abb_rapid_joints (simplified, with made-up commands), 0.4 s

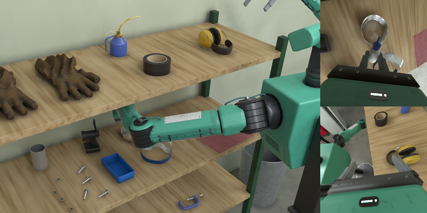R joints 117 30 -69 77 -39 90 -30, 523 -49 1626, -18 71 -68, 98 18 -7, 110. L joints 57 61 -62 71 -86 68 -12, 669 504 1024, 23 -32 -92, -27 -93 26, 27. Torso joints 810. Camera -849 1052 2085, 78 -37 -51, -40 -91 4
T_ROB_R: MoveAbsJ [117.4,30.0,-69.2,76.6,-38.7,90.4,-29.9], v10, fine, tool0;
T_ROB_R: g_MoveTo 110.0;
T_ROB_L: MoveAbsJ [57.0,61.3,-61.9,70.9,-85.6,68.2,-11.6], v10, fine, tool0;
T_ROB_L: g_MoveTo 27.0;
Set_torso [809.5];

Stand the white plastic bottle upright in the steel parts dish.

T_ROB_R: MoveAbsJ [117.4,30.1,-69.2,76.7,-38.7,90.4,-30.0], v10, fine, tool0;
T_ROB_L: MoveAbsJ [53.4,60.0,-57.7,70.1,-80.2,57.0,-25.7], v150, fine, tool0;
T_ROB_L: g_MoveTo 24.7;
